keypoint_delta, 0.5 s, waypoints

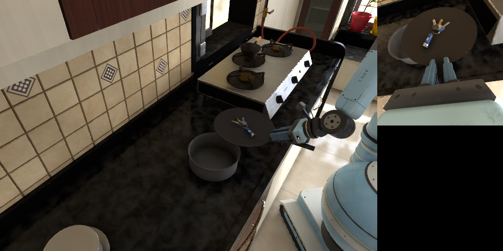R 334 676 734, -64 62 45, 59 1 81, 20. Camera 825, 0 65 76, 100 0 0

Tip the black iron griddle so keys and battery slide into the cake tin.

R502532495508493521485492489
